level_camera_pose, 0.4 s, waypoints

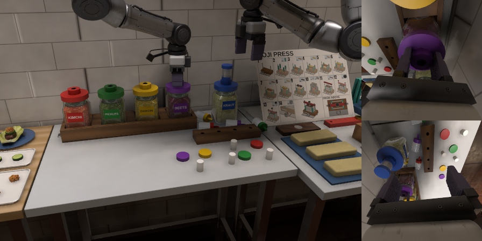R 228 216 966, 0 100 -1, 31 -1 -95, 94. L -11 337 1033, 0 100 0, 3 0 100, 42. Base. Camera 515, 0 44 90, 100 0 0
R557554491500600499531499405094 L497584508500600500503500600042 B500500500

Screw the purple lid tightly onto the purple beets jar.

L497584508501600500562500579033
